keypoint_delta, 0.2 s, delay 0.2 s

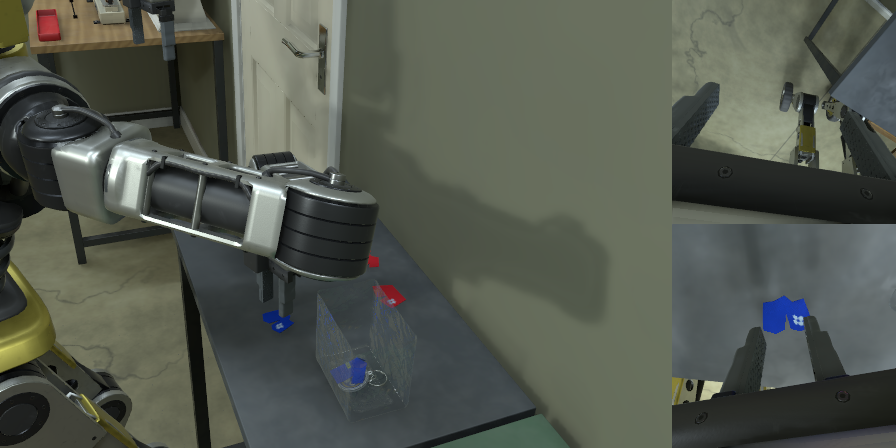R -64 633 794, 0 100 0, 68 0 -73, 36. L -333 411 1280, 0 100 0, 65 0 -76, 110. Base. Camera 672, 2 53 85, 100 -4 0

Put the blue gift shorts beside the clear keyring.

R502506500502499504496499498
